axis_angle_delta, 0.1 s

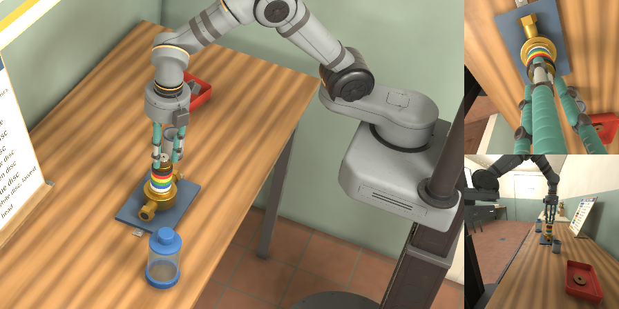R 553 241 162, 0 0 -100, 90 43 0, 39. Camera 17 1475 1394, 21 -71 -67, -92 -38 12

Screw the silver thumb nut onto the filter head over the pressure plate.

position: 0.0 0.0 0.0; rotation: 0.00 0.00 1.00 30.0
